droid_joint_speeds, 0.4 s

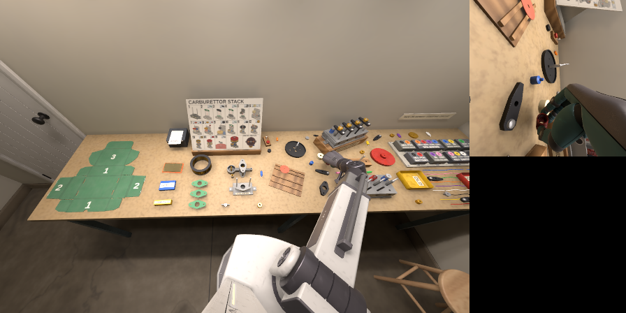R joints 22 75 74 48 -45 -120, 694 -159 896, 51 -30 -80, 51 86 1, 15, tips 14 30 122, 24 63 123, 6 58 122, -8 29 64, -17 31 56. Torso joints 709. Base. Camera 22 195 1678, 54 20 -82, 34 -94 0

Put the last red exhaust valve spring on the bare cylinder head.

[-0.09, 0.09, 0.018, -0.48, -0.02, 1.02, 1.00, 0.000, 0.000, 0.000, 0.000, 0.000, 0.000, 0.000, -0.003, -0.001, 0.000, 0.000, 0.000, 0.000, 0.000, 0.000, 0.000, 0.000, 0.000, 0.000]
